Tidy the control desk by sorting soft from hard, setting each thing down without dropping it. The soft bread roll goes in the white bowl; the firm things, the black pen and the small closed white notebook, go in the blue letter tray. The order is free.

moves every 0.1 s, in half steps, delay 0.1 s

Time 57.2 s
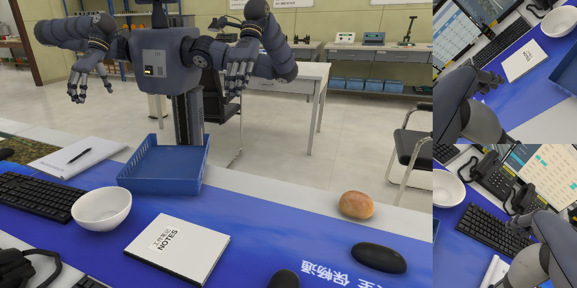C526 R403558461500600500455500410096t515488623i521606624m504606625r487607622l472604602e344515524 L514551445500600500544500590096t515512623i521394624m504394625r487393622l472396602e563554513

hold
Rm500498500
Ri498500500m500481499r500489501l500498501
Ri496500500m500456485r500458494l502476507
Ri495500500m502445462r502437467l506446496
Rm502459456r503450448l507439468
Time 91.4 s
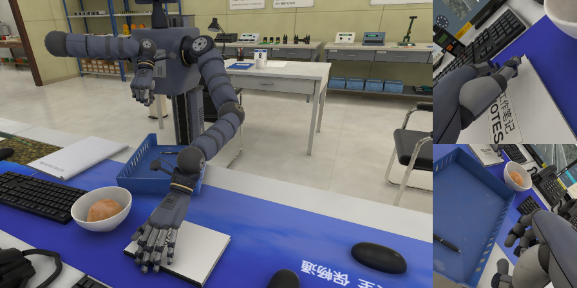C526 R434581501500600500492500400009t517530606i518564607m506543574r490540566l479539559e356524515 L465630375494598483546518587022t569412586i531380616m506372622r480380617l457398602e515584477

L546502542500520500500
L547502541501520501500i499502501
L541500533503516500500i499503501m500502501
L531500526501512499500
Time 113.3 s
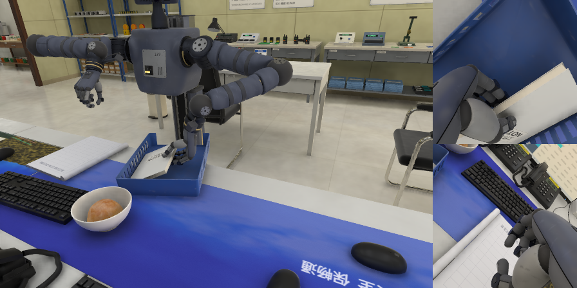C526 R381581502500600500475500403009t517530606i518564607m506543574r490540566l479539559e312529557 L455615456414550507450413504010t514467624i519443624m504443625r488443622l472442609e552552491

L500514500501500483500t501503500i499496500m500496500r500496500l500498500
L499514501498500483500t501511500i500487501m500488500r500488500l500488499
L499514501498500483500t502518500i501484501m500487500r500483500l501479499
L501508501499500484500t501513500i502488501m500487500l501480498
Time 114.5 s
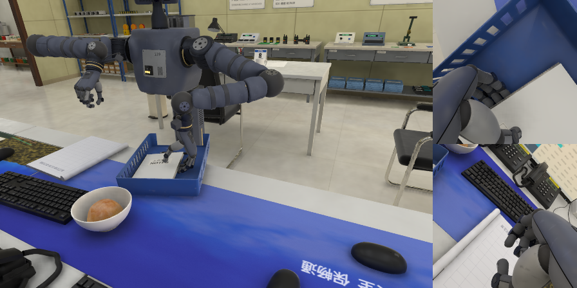C526 R381581502500600500475500403009t517530606i518564607m506543574r490540566l479539559e312529557 L460620456437577504423436506046t515483624i521423626m504422625r488423622l472421609e544559484

L514482498499500490500
L510448499499500493500
L503414500
L499396501
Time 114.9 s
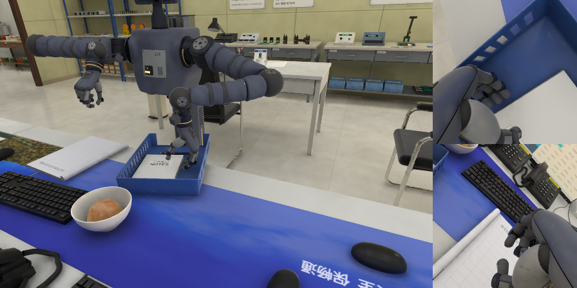C526 R381581502500600500475500403009t517530606i518564607m506543574r490540566l479539559e312529557 L462612456442581504419441506045t515483624i521423626m504423625r488423622l472421609e544556483

L499394501
L500396500
L500400500
L499418501e489474485
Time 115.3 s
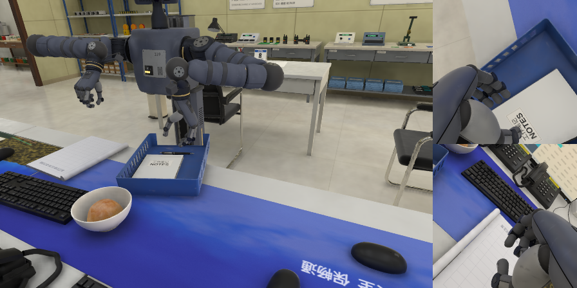C526 R381581502500600500475500403009t517530606i518564607m506543574r490540566l479539559e312529557 L462589456442581504419442506045t515483624i521423626m504423625r488423622l472421609e542551480

L497440500e492474488
L499468499
hold
hold
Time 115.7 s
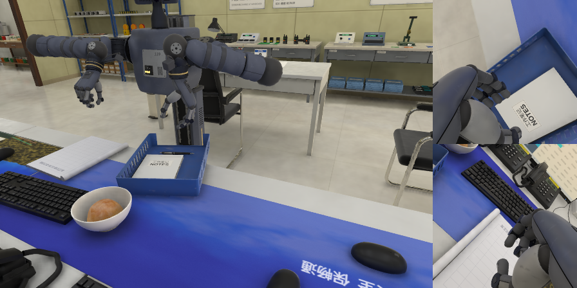C526 R381581502500600500475500403009t517530606i518564607m506543574r490540566l479539559e312529557 L462579456442581504419442506045t515483624i521423626m504423625r488423622l472421609e541548478

hold
hold
hold
hold
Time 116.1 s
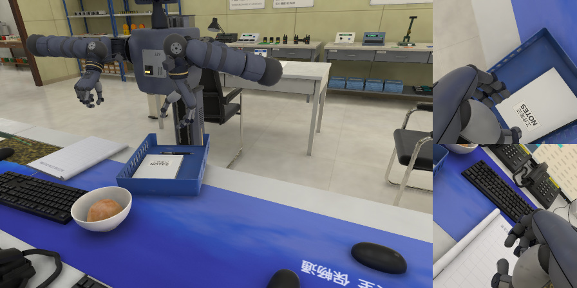C526 R381581502500600500475500403009t517530606i518564607m506543574r490540566l479539559e312529557 L462579456442581504419441506045t515483624i521423626m504423625r488423622l472421609e541548479

hold
hold
hold
hold
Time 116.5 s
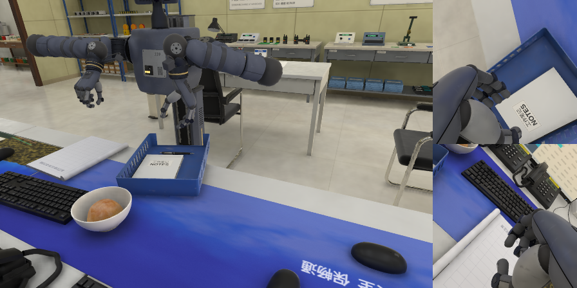C526 R381581502500600500475500403009t517530606i518564607m506543574r490540566l479539559e312529557 L462579456442581504419441506045t515483624i521423626m504423625r488423622l472421609e541548479

done
